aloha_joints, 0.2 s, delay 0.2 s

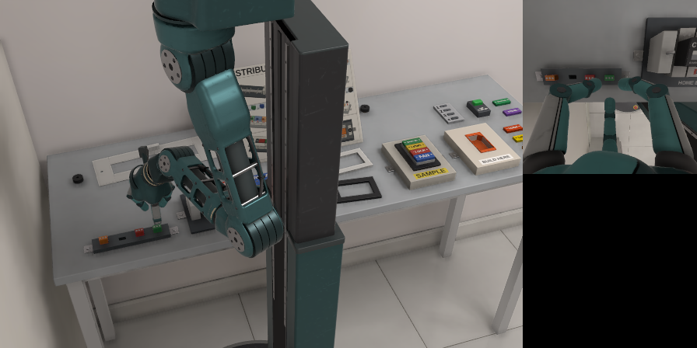R joints 68 -30 129 22 -53 132, 187 -215 100, -1 -29 -96, -86 49 -14, 30, tips 0 -23 152, 20 12 152, -20 12 153. Torso joints 834. Base. Camera 250 966 1159, -21 -74 -64, -96 29 -2
[1.179, -0.531, 2.251, 0.389, -0.921, 2.295, 0.21, 0.000, -0.023, 0.152, 0.020, 0.012, 0.152, -0.020, 0.012, 0.153, 0.834, 0.000, 0.000, 0.000]

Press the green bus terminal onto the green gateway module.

[1.147, -0.521, 2.093, 0.412, -0.774, 2.257, 0.21, 0.000, -0.024, 0.152, 0.021, 0.011, 0.152, -0.021, 0.011, 0.153, 0.834, 0.000, 0.000, 0.000]
